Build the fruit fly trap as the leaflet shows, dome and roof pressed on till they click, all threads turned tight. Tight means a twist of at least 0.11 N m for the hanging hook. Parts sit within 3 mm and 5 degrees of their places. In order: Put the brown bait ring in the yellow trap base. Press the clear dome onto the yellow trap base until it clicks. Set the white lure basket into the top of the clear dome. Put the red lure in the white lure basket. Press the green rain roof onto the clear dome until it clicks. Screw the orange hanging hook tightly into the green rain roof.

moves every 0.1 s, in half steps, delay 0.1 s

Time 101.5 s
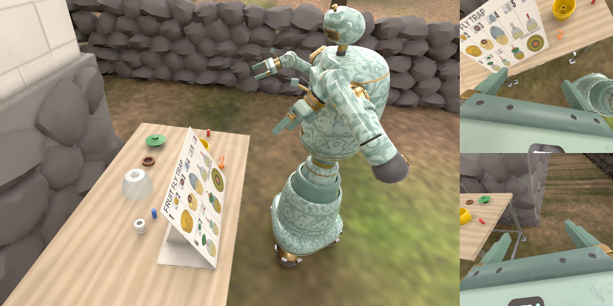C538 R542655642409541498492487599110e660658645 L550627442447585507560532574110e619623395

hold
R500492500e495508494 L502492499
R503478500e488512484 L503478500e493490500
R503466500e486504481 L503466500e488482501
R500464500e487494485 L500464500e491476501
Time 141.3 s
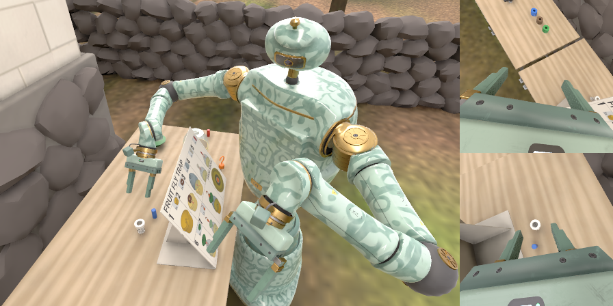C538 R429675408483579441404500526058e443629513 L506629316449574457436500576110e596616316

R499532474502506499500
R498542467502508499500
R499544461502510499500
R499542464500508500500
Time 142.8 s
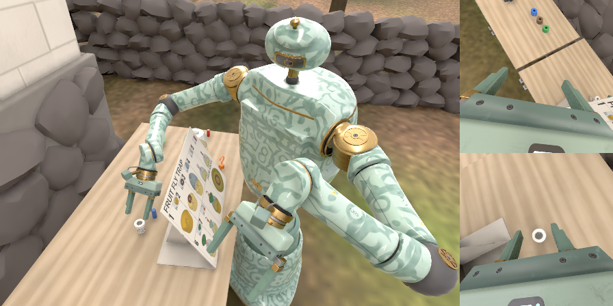C538 R429689397479580443406500534058e444639500 L506629316449574457435500576110e596616316

R502534503
R501542502
R501540502
R501528502
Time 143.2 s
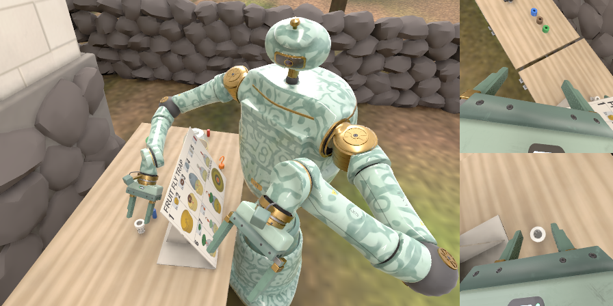C538 R429696397479580443406500534058e445641500 L506629316449574457435500576110e596616316

R500516500
R500510500
hold
hold
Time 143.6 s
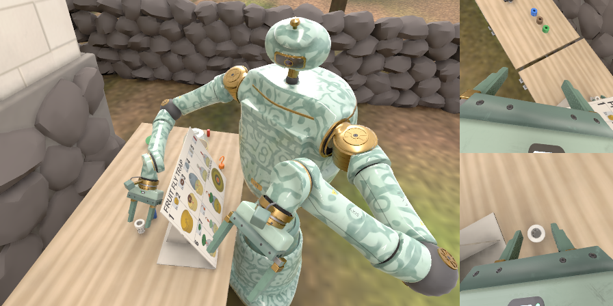C538 R429700397480580443406500534058e446643499 L506629316449574457435500576110e596616316

R501498502500500500473
hold
hold
hold
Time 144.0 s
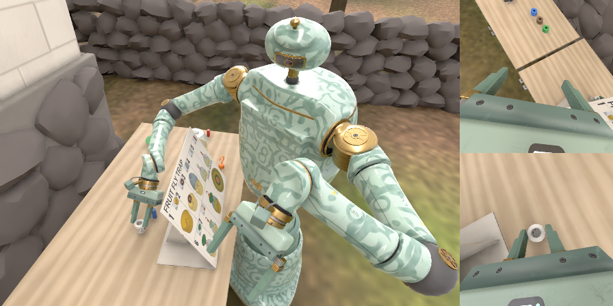C538 R429701397480580443406500534034e446643500 L506629316449574457435500576110e596616316

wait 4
R502498499
hold
hold
R500498500
hold
R500498500
R500490500
R497478500498502501500
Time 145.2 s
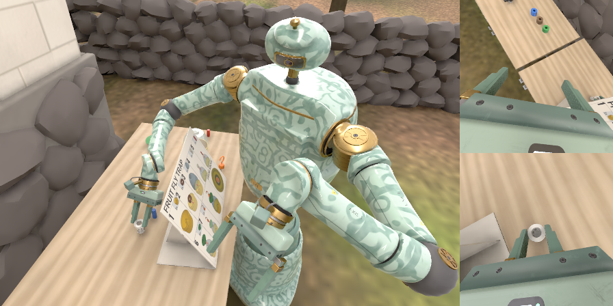C538 R429700397480580443406500534034e446643499 L506629316449574457435500576110e596616316

R493456500497506502500
R487438499495510503500
R479418498492514506500
R472406495490516507500
